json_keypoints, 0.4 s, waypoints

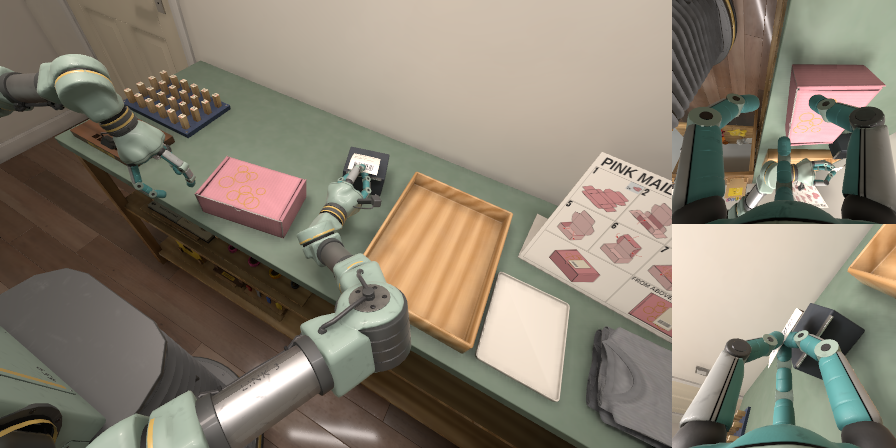R 762 -186 128, 100 8 0, 0 0 -100, 0, tips 0 -8 147, 6 3 146, -5 4 147. L 478 149 143, 16 -28 -95, 73 67 -8, 64, tips 0 40 147, 35 -20 146, -35 -20 146. Base. Camera 209 -388 680, 54 25 -80, 50 -86 7
{"right": {"points": [642.4, -196.0, 128.5, 762.0, -186.1, 138.3, 762.0, -186.0, 118.3], "thumb": [0.0, -8.2, 146.5], "index": [6.0, 3.5, 146.0], "middle": [-5.5, 3.6, 146.6]}, "left": {"points": [458.9, 183.1, 256.9, 508.4, 177.3, 139.9, 446.7, 120.5, 146.9], "thumb": [0.0, 40.3, 146.6], "index": [34.6, -20.0, 146.4], "middle": [-34.8, -19.7, 146.4]}, "base": [0.0, 0.0, 0.000]}

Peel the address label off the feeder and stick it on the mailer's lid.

{"right": {"points": [635.3, -196.7, 148.8, 754.9, -186.7, 158.3, 754.9, -186.7, 138.3], "thumb": [0.0, 3.0, 140.5], "index": [-6.8, -4.2, 138.0], "middle": [7.5, -4.8, 137.6]}, "left": {"points": [459.7, 183.3, 256.5, 508.9, 177.5, 139.4, 447.2, 120.7, 146.5], "thumb": [0.0, 40.4, 146.6], "index": [34.7, -20.2, 146.3], "middle": [-35.3, -19.8, 146.4]}, "base": [-0.1, 0.0, 0.000]}
